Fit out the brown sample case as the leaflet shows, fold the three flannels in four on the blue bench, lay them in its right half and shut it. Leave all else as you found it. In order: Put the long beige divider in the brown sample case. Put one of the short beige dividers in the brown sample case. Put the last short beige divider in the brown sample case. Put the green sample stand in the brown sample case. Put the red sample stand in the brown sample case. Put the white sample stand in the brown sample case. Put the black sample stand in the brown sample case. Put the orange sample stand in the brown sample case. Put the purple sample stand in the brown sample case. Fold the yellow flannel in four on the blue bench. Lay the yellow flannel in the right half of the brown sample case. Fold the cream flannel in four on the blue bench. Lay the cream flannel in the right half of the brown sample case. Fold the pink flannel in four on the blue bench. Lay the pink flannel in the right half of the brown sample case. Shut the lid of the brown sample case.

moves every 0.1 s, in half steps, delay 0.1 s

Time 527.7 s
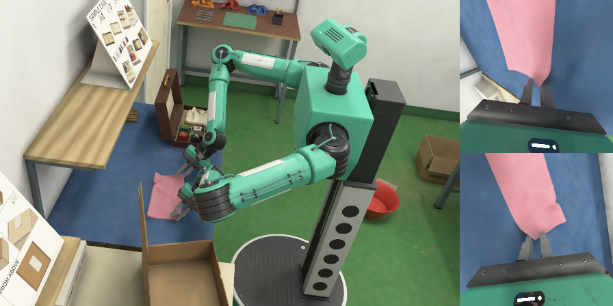C538 R491803596442579483419444518015e525709684 L491804537442578478581554477016e521713470

R522484498e498488499 L521484500
R523476499 L523478499
R524474497 L523474499
R514482499 L514480499
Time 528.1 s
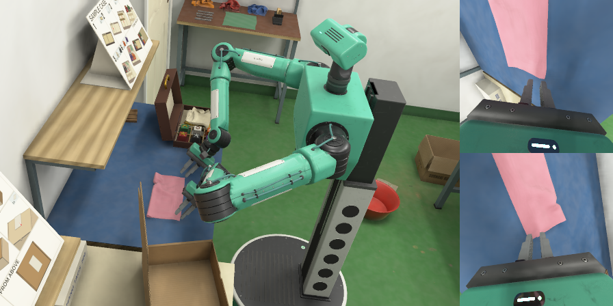C538 R495799596442579483419444518015e525707684 L495800537442578478581554477016e522712468

R506492501 Le497490501
hold
hold
L504498500
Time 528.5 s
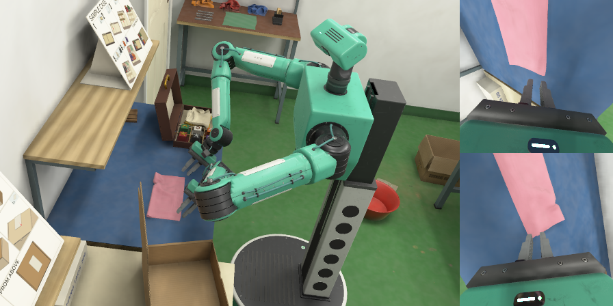C538 R495798596442579483419444518015e525706684 L496799537442578478581554478016e522710468

hold
R503500499
R504500497
hold
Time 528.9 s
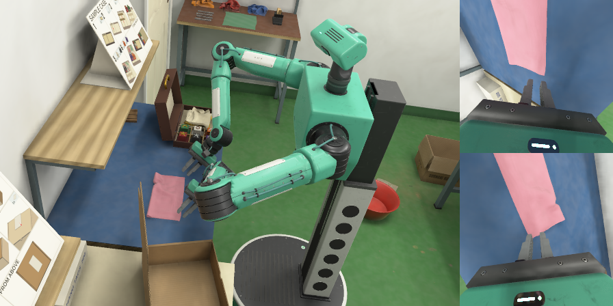C538 R496798596442579483419444518015e525706684 L496799537442578478581554478016e522710468

hold
hold
R504492505501496498500 L500494500501494498516
R506486510502492496500 L500490500505490496500
R506480514504486493500 L499484502506484494500
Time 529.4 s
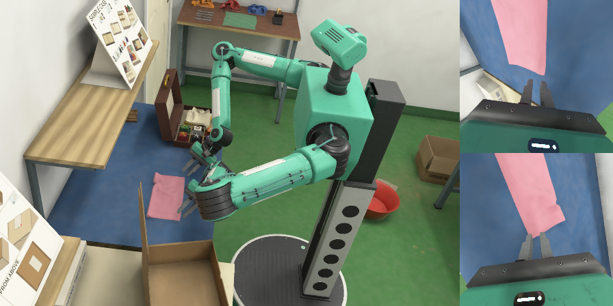C538 R496797596443580482418445516015e526704685 L496799537443579477582553480031e522710468

R508478518505482491500e513470527 L499482502506480492500
R509474521505480491500e519476537 L496480503508478493500e500498500
R509472521505478491500e520470535 L495478502509476491500e500492500
R511472522506478489500e520470534 L496478503509474491500
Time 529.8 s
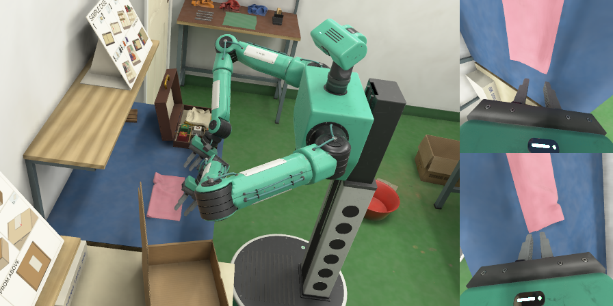C538 R497793599449584479414449505015e528700691 L495796537450583474586550493032e522709468

R510476524506478489500e521476532 L496480503509476491500
R512480525506478489500 L497486501508476489500
R510480524505478491500 L495488502508476489500
R510482524506478492500e516470520 L495492502509474491500
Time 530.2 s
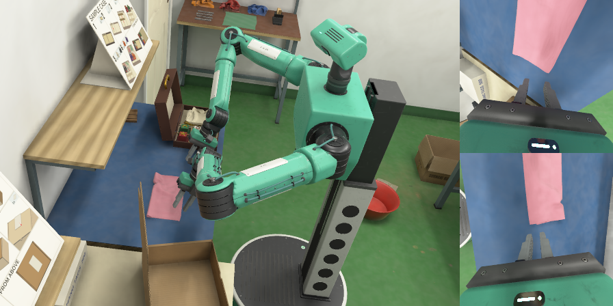C538 R500788605461588474411457486015e533690698 L494791537463588471589542515032e522708467

R512486525506478492500e520488527 L496494503509474491500
R512488529507476495500e522498527 L495496502510474494500
R510486528508476498500e522498527 L494498503513476498500
R510486528508476498500e520494522 L494500503513476498500
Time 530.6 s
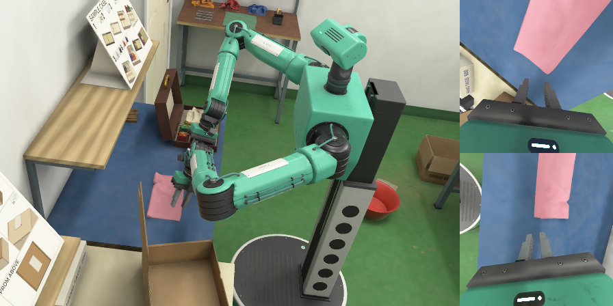C538 R501785611470591473413462469015e538689705 L492791538474592472586536535032e523709467

R513488527508476498500e520496522 L495500502513476498500
R513488527508476498500e520500522 L492500502513474498500
R512488529510476499500e517496518 L490500501514474499500
R511490531510476499500 L492500502513476498500
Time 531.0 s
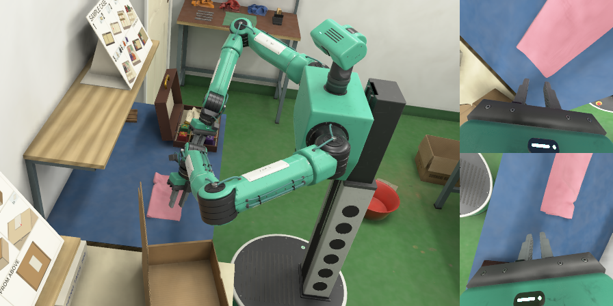C538 R503783616475593473418465454015e542688709 L491791538479595476580531552032e523711465

R511490531509478496500 L490500501513476498500
R512490529509478496500 L492500502513476498500
R512488529508476498500e517498516 L490500501514474499500
R512488532508476498500e522512523 L490500501514474499500
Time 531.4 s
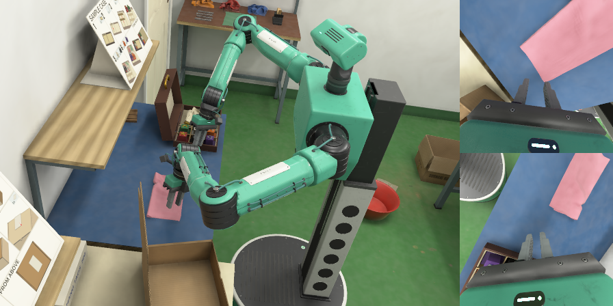C538 R505780623482596476429471436015e547685713 L488791539485597483567523570032e525713463

R512492533510476499500e519510519 L489500503513476498500
R512492533510476499500e516498513 L489500503513476498500
R512490532508478498500 L489500503513476498500
R512492532508478498500 L490502501513474498500
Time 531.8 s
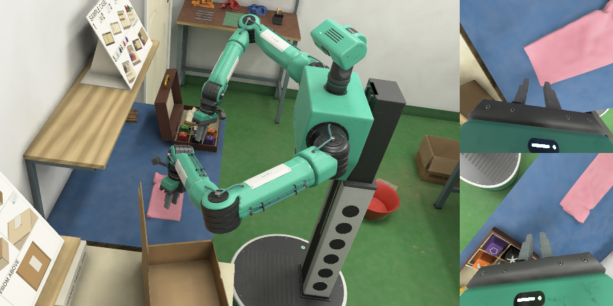C538 R507779629487597479440476424015e550686717 L486792539489599489555515582032e526715462

R513494534508476498500 L490502501513474498500
R512492536509476496500 L490500501513476498500
R512492533511476497500 L489500503513476498500
R512494533510476499500e514506512 L487504502511474497500
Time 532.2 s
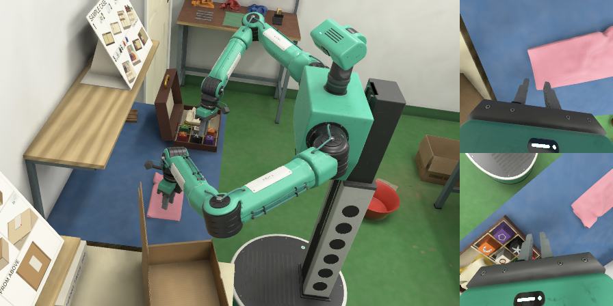C538 R510778637493598483453482413015e554684720 L483793540493600497539506592032e528717460

R512496536508478498500e518518517 L487508502507474495500
R514496537508478498500e520514518 L487512502506474494500
R514496537508476498500 L489518503504474493500
R512496533508478498500 L493524501504476493500
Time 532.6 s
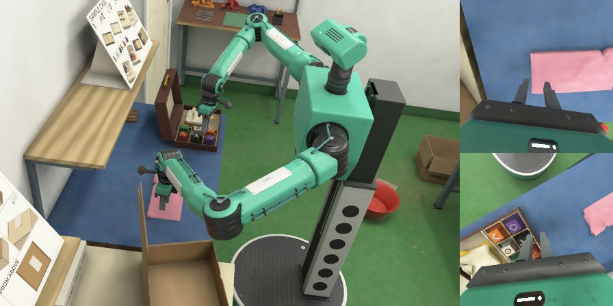C538 R512777644497599489469488406015e559686724 L480794540496600502520499598032e528719461

R511496531508480498500 L496528500503480495500
R509498525507484499500 L498530499502488496500e497512510
R506498519505488498500 L502530501e498512508
R504498509 L502520501e500510504
